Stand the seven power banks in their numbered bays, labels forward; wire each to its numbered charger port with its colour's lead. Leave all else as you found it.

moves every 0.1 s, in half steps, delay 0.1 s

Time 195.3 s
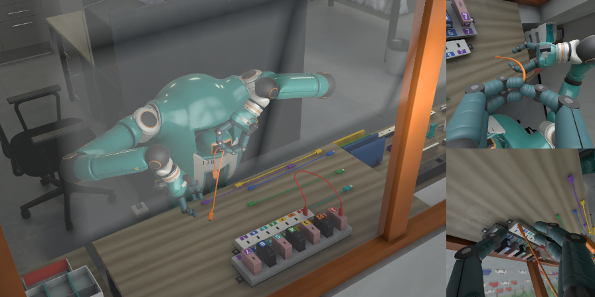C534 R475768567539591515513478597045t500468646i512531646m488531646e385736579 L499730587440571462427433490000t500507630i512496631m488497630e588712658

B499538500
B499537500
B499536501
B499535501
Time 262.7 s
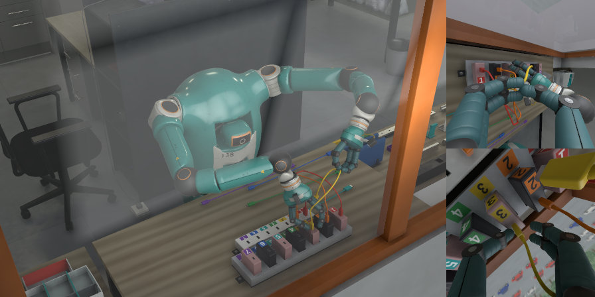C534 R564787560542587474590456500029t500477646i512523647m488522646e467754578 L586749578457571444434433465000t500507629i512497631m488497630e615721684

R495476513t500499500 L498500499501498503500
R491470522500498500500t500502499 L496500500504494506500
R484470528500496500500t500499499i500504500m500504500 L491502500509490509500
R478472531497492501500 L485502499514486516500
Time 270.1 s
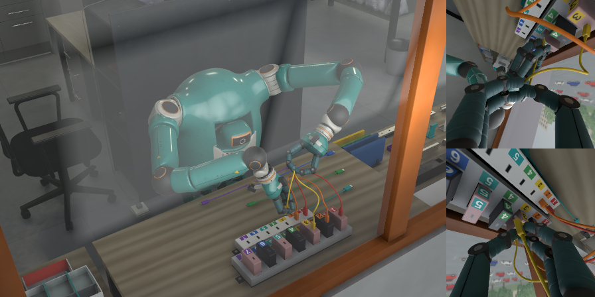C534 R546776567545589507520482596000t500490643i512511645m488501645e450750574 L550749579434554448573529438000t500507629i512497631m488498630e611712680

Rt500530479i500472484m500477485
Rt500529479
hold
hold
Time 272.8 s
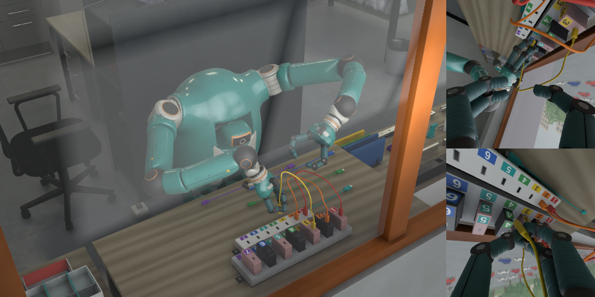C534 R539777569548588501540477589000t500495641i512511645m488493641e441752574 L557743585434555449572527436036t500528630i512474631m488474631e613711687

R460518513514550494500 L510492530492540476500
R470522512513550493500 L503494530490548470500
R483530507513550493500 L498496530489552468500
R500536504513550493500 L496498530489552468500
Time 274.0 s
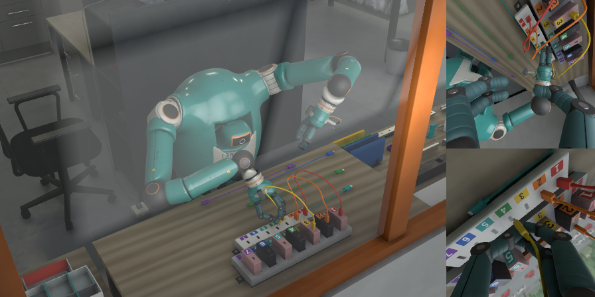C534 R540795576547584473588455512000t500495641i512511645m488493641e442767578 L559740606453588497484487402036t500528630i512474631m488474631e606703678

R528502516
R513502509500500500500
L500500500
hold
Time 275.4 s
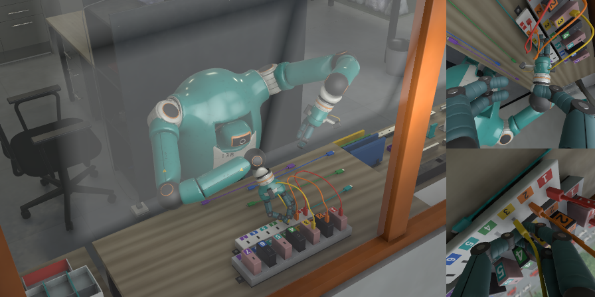C534 R546798580543586471590457506000t500495641i512511645m488493641e451769579 L559740607456590499478488403036t500528630i512474631m488474631e605703677

hold
R500506500
R500506500
hold
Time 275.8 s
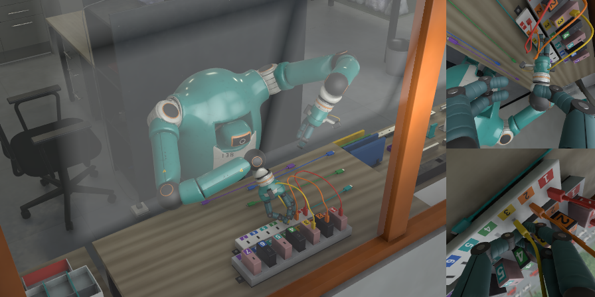C534 R546799580543585471590457506000t500496640i512512645m488493641e451770579 L559740607456590499478488403036t500528630i512474631m488474631e605703677

hold
R500510500
R500514500501500498500
R498520499
R498526499503500499500
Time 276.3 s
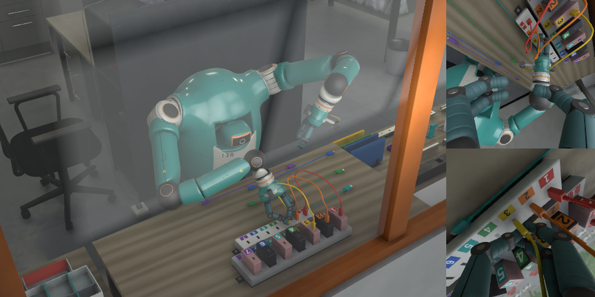C534 R546799580544585471589456506000t500496640i512512645m488493641e451770579 L559740607456590499478488403036t500528630i512474631m488474631e605703677

R498532499504500497500
R497536501
R499532502503500499500t500525482m500483488
R502534501
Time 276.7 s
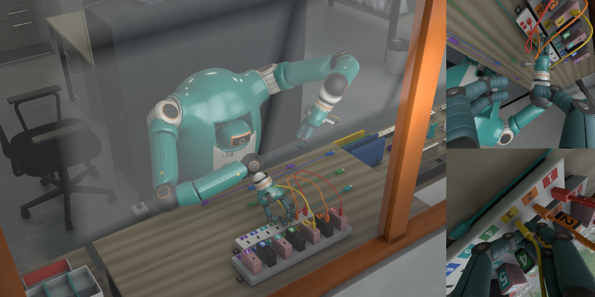C534 R546801580547584472588453506000t500498639i512513646m488492640e448772580 L558740607456590499478488403036t500528630i512474631m488474631e605703677

hold
hold
R504530502503500504500t500522485i500467483m500485490
hold
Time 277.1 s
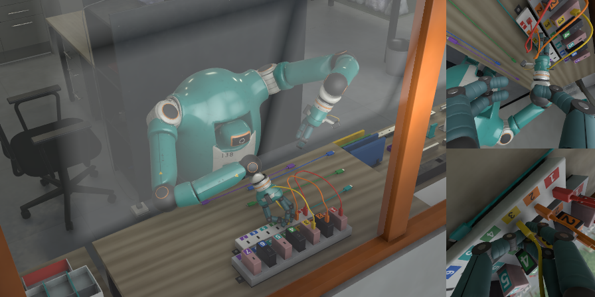C534 R545802580548583473587452506000t500500637i512515646m488491639e447773580 L558740607456590499478488403036t500528630i512474631m488474631e605703677

hold
R505526503 L504500502499504497500t500491500i500508500m500509500
R505524503 L505502507496510494500t500498499i500501499m500502499
R505518503 L510506516495520488500t500494498i500504498m500505498
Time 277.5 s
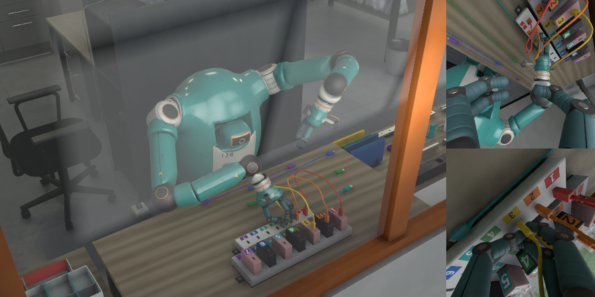C534 R545802580548583473587452505000t500500637i512515646m488490639e447773580 L558740607457590499477488404033t500526630i512475631m488476631e605703677

R505512503 L512508524495528484500t500498500i500505500m500505500
R505506503 L514512534493538479500i500504501m500504501
R504502502t500521485i500467483m500487491 L515516541491546473500t500498501i500504501m500504501
R504500502t500513493i500476489m500497497 L518516545488550470500t500497500i500504500m500503500
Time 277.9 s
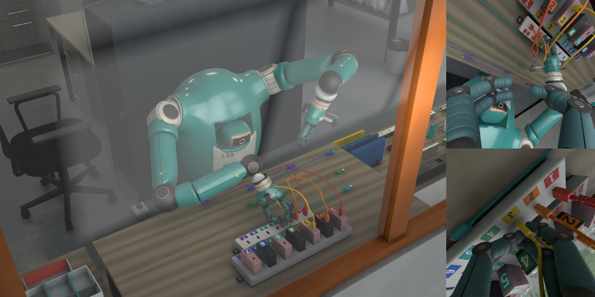C534 R545802580547584473588453505000t500499638i512515646m488490639e448773580 L561742613468595503456487411023t500521629i512481630m488482631e606702679

R504500502t500494503i500493497m500516505 L517516547488550470500t500496500
Rt500480506i500506500m500529507 L515520546491552473500t500496500e506490523
R504500502t500477507i500508500m500531507 L515524541493552479500t500497498i500504499m500504498e510496525
R502498501i500508500m500532507 L514528534494552486500t500499500i500501500m500501500e514506525
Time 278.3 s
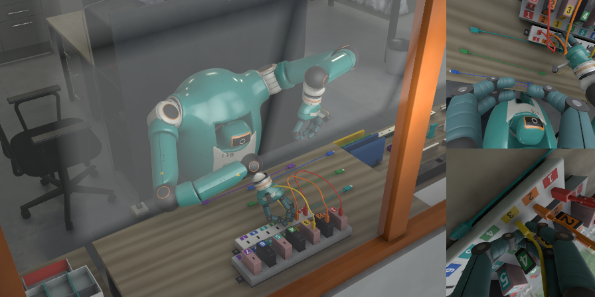C534 R546801580547584473588453505000t500494640i512517646m488499641e448772580 L565747624493600502420496440015t500517630i512485630m488485631e608700686

R499494502t500488503m500516503 L512532530496554489500t500498498i500503499m500503499
R496490504t500490503i500501501m500504501 L512532526498554495500t500500501i500499501m500499501
R493482510t500492502m500499500 L509536522500554500500
R492472521t500494501i500499500 L509534522500556500500
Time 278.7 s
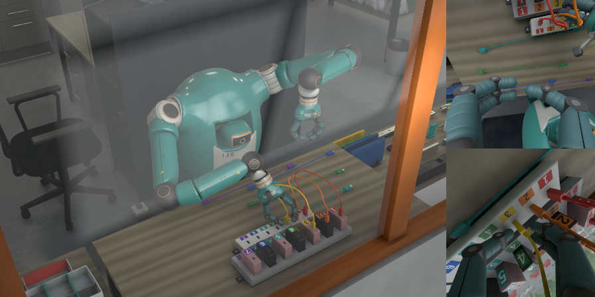C534 R546799581547584474588453505027t500479645i512523646m488524647e449771580 L568753630500600500404500473012t500516628i512487630m488487630e611702690

R487466534t500496500i500503500m500503500 L509534522500556500500i500499500
R482468554t500498500 L511534523502556501500
R477472567 L511536523502556501500e512518520
R474472574500496500500 L509536522500556500500
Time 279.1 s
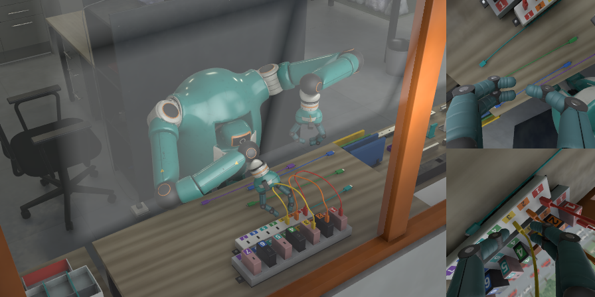C534 R543792588547584473588453505035t500472646i512524647m488525647e450769579 L570760635500600500401500515014t500516629i512485631m488486631e615708694

R470472572499490502500t500497500i500504500m500504500 L509534522500556500500
R461474554498482504500t500496500i500506500m500505500 L509534522500556500500
R454474533496472504500 L509534522500556500500
R444474505493462505500 L509536522502554501500
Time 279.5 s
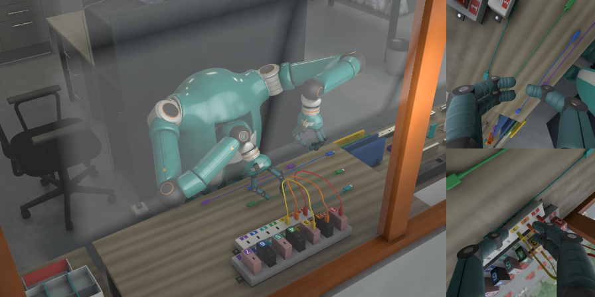C534 R536786603548584476588454512041t500470646i512528647m488528647e451767579 L572767640500600499416500555014t500516629i512485631m488486631e618713698

R437472484490454506500 L508540520502550501500e510516521
R431470472490448506500 L508552515500544500500
R429468467490446506500 L507564513501534498500
R429468467489444508500 L505576507500522500500
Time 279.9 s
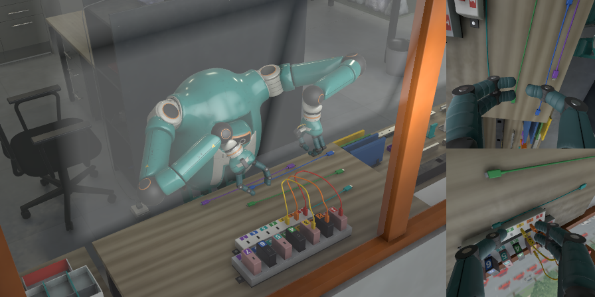C534 R522779601551585487580459544045t500469646i512531647m488531647e433761576 L573777645500600500443500582014t500516629i512485631m488485631e620717703

R429468467489444508500 L504584502500512500500
R432468466490444506500 L503580499500506500500
R432470466488446505500 L501566498
R432470466487446507500 L501548498
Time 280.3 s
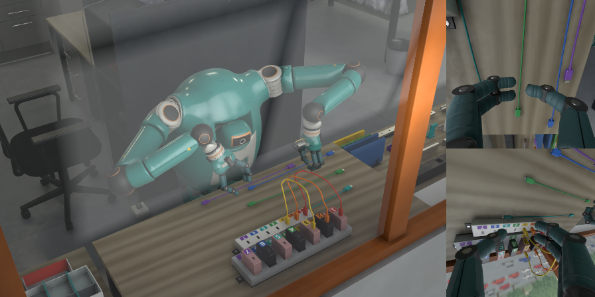C534 R507772594549587502556467576045t500469646i512531647m488531647e411752580 L574794646500600500453500588014t500516629i512485631m488485631e622726702

R435472469489448508500 L501528498
R446476475492454507500 L500514500
R456480480493464505500 L500504500
R471486486494476504500
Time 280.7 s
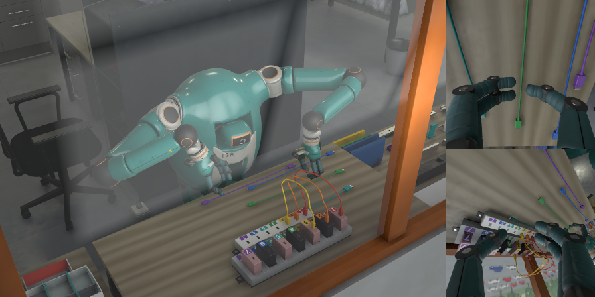C534 R491765587542590514521476595045t500469646i512531647m488531647e400747585 L574801645500600500453500588014t500516629i512485631m488485631e622730701

R484494492496486503500
R491498495
R498500499500498500500
hold
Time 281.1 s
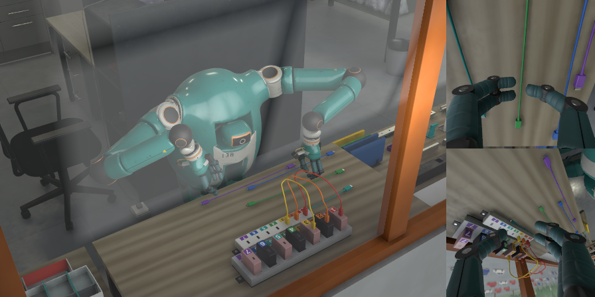C534 R488764586540591515513478597045t500469646i512531647m488531647e400746585 L574801645500600500453500588014t500516629i512485631m488485631e622730701

hold
hold
L502510501
L502520501e499504497
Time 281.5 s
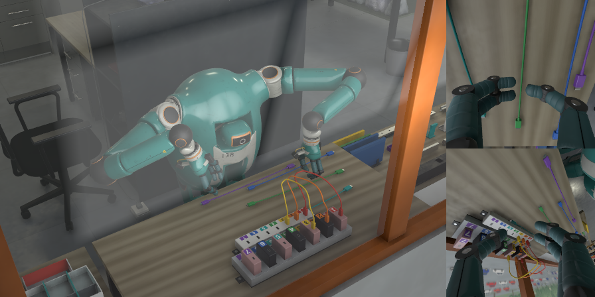C534 R488764586540591516512478597045t500469646i512531647m488531647e400746585 L574801645500600500453500588014t500516629i512485631m488485631e622730701

L499534502e500510496
L499542502
L502544501500502500500
L500538500
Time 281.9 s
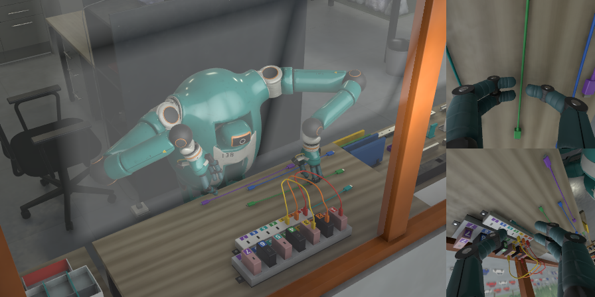C534 R488764586540591515512478597045t500469646i512531647m488531647e400746585 L575809646500600500453500588014t500516629i512485631m488485631e622733701

L500528500
L500518500
L500512500
hold
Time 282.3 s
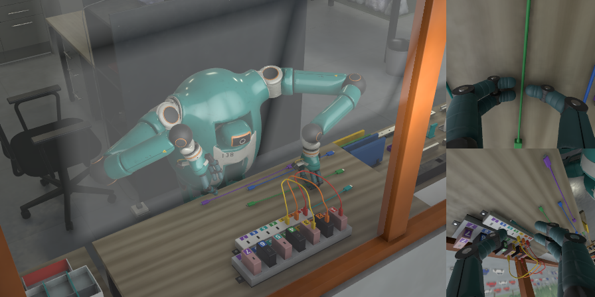C534 R488763586540591515512478597045t500469646i512531647m488531647e400746585 L575814646500600500454500589013t500516629i512485630m488486630e622736700

L500510500t500496501i500504501m500504501
R501500498
L499510502t500496501i500504501m500504501
Lt500497501i500504501m500504501
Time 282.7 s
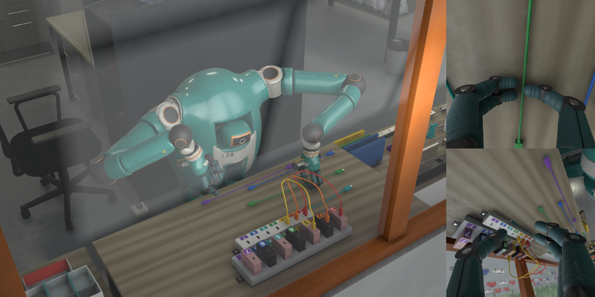C534 R488764586540590516513478597045t500469646i512531647m488531647e400746585 L575814645500600499454501589006t500512629i512489630m488489630e622736700

Lt500497501i500504501m500504501
Li500504501m500504501
Lt500497501i500504501m500504501
Lt500497501i500504501m500504501
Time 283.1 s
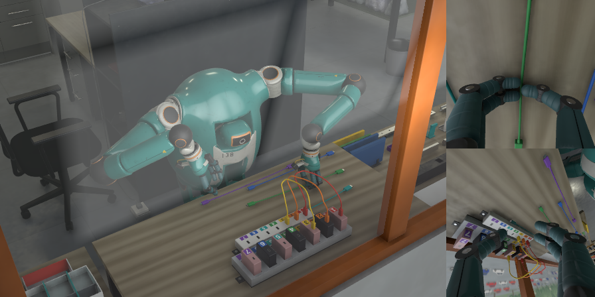C534 R488764586540590516513478597045t500469646i512531647m488531647e400746585 L575814645500600499454501589000t500509629i512493630m488493630e622737700

Lt500497501i500504501m500504501
Lt500496501i500504501m500504501
Lt500501500i500505500m500505500
Li500505500m500505500
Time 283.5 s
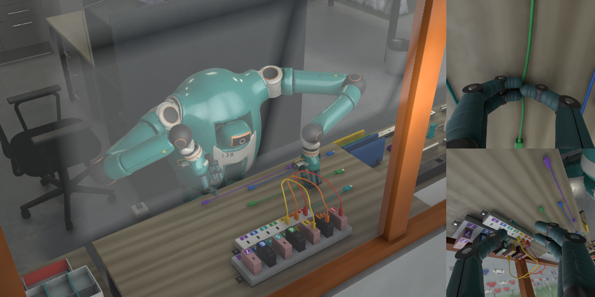C534 R488764586540590516512478597045t500469646i512531647m488531647e400746585 L575814645500600499454501589000t500508630i512495631m488495631e622736700

Lt500499499i500502499m500502499
Lt500495498i500502498m500502498
hold
Li500502499m500502499
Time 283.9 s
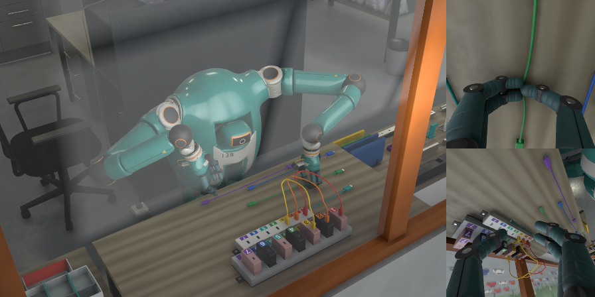C534 R488764586540590516513478597045t500469646i512531647m488531647e400746585 L575814645500600499454501589000t500509629i512496630m488496630e622736700

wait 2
Lt500494497i500505498m500505498
L500506504t500490494i500508496m500508496
L500502504t500488493i500510495m500510495
L501496503
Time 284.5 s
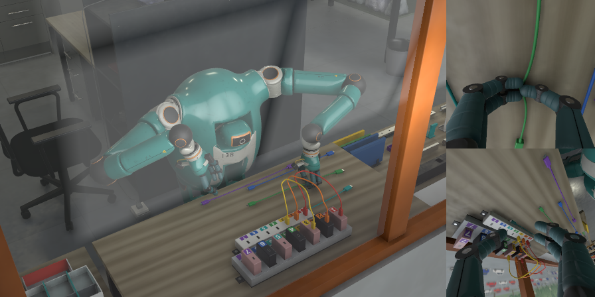C534 R488764586540590516513478597045t500469646i512531647m488531647e400746585 L575814646500600500454500589000t500507628i512496630m488496630e622736700

L499486502
L500474500t500488492m500510494
L500462500i500510494
L500450500
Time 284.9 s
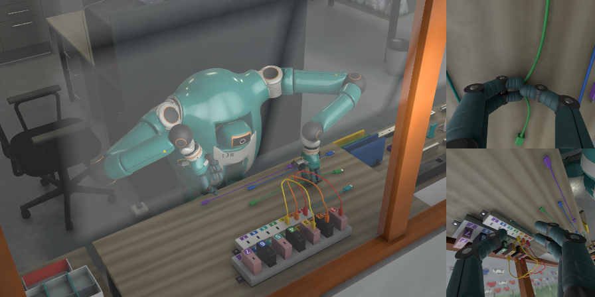C534 R488763586540590515512478597045t500469646i512531647m488531647e400746585 L575811646500600500454500589000t500507629i512496630m488497630e622735700

L500438500
L499430502502498501500
L499426502501494503500m500510494
L500424500500494504500e495456513
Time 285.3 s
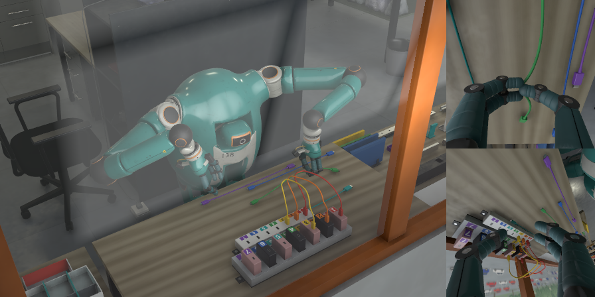C534 R488763586540591515512478597045t500469646i512531647m488531647e400746585 L575798646500600500454500589000t500507629i512496630m488497630e622728702

L500420500502492505500
R501502498 L500420500503490508500
R504504493 L500424500502488510500
R508506488 L500432500502486510500
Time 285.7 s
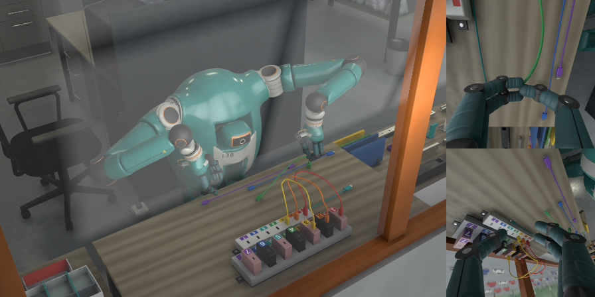C534 R488764585540590515513478597045t500469646i512531647m488531647e400746585 L575780646496600500448498585000t500507629i512496630m488498630e621719706

R509508487 L501440498502484510500
R510510485 L499446497503482513500
R508510484 L490448493502478514500
R510508485 L479448487501474516500e494480499
